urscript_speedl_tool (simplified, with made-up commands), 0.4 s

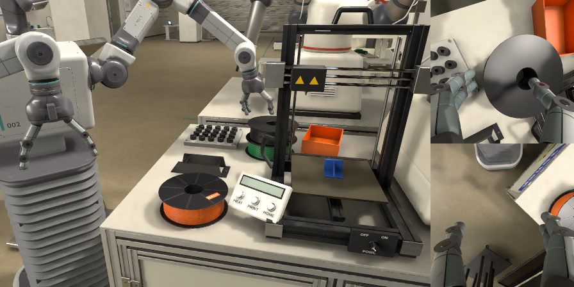R -364 307 660, 0 100 0, 84 0 54, 126, tips 0 -75 146, 12 74 147, -12 74 147. L 175 367 1212, 28 95 12, 78 -15 -61, 92, tips 0 55 145, 12 -54 147, -12 -54 147. Camera 529, 0 39 92, 100 0 0

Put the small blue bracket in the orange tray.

right: speedl(in_tool([0.000, 0.001, 0.101, 0.00, 0.00, 0.00]), a=5)
right: rq_move(0)
right: set_thumb([0.000, 0.000, 0.000])
right: set_index([0.000, 0.000, 0.000])
right: set_middle([0.000, 0.000, 0.000])
left: speedl(in_tool([0.000, 0.000, 0.000, 0.00, 0.00, 0.00]), a=5)
left: rq_move(69)
left: set_thumb([0.000, 0.000, 0.000])
left: set_index([0.000, 0.000, 0.000])
left: set_middle([0.000, 0.000, 0.000])
